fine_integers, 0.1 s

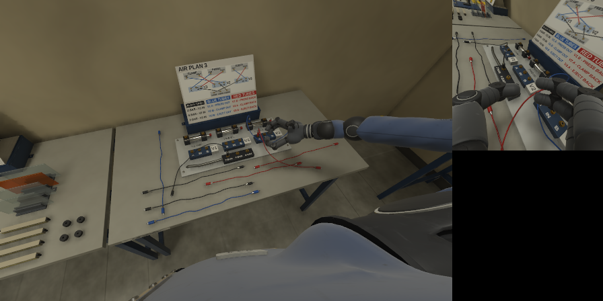R 641 -381 153, 55 69 -48, 83 -53 18, 24, tips 0 -24 158, 15 23 160, -15 23 160. Base. Head -16 53. Camera 124 -30 829, 57 -17 -80, -28 -96 0
64137,-38135,15336,-20797,-12750,-13578,2448,0,-2439,15827,1517,2263,15990,-1517,2255,15976,0,0,0,-2871,9290

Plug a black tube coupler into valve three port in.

63203,-33988,15491,-20672,-17119,-11791,2458,0,-2432,15829,1517,2327,16040,-1517,2314,15989,-4,-4,-4,-2856,9293
